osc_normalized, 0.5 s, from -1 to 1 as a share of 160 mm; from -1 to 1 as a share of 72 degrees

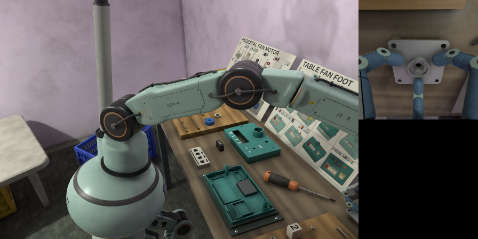R 501 -428 23, 0 1 -100, 51 86 0, 47, tips 0 -32 133, 27 16 133, -27 16 133. Base. Camera -55 -758 633, 20 84 -50, 95 -29 -9

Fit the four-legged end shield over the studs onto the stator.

[0.000, 0.000, 0.000, 0.000, 0.000, 0.000, 0.59, 0.000, 0.044, 0.001, -0.040, -0.025, 0.000, 0.038, -0.021, 0.000, 0.000, 0.000, 0.000]
